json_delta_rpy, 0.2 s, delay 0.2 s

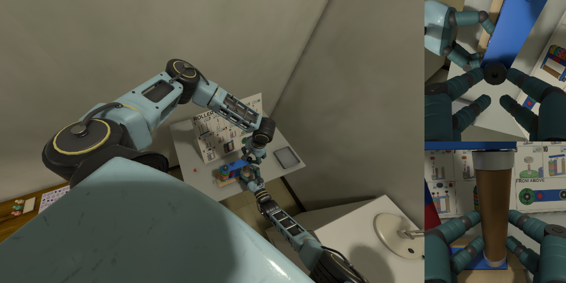R 435 84 71, 50 86 -14, 86 -50 0, 25, tips 19 -22 130, 19 20 130, -19 19 130, -19 -19 130. L 455 87 182, 8 -1 -100, 14 99 0, 23, tips 19 19 131, 19 -20 131, -19 -13 130, -19 13 129. Base. Head 39 58. Camera 107 44 787, 41 34 -85, 63 -77 0

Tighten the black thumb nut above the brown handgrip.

{"right": {"grip": 0.09}, "left": {"position": {"x": -6.8, "y": -4.4, "z": -0.2}, "rotation": {"roll": 0.0, "pitch": 0.0, "yaw": -24.7}, "grip": 0.07, "thumb": {"thumb_x": 0.0, "thumb_y": -1.0, "thumb_z": -0.7}, "index": {"index_x": 0.0, "index_y": 1.4, "index_z": 0.1}, "middle": {"middle_x": 0.0, "middle_y": 2.3, "middle_z": -1.0}, "ring": {"ring_x": 0.0, "ring_y": -1.3, "ring_z": -0.3}}}
